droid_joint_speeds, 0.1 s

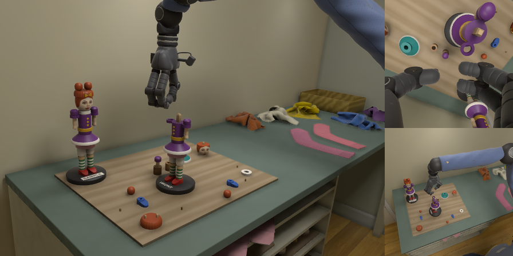R joints 131 10 -123 87 -67 42 67, 811 22 242, 0 1 -100, -11 99 1, 26, tips 0 -25 158, 15 23 160, -15 24 160. Torso joints 513. Camera 290 885 488, 42 -86 -30, -89 -46 6

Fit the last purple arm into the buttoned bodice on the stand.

[-0.25, 0.01, -0.07, 0.04, 0.17, -0.21, 0.06, 0.83, 0.000, 0.000, 0.000, 0.000, 0.000, 0.000, 0.000, 0.000, 0.000, -0.001]
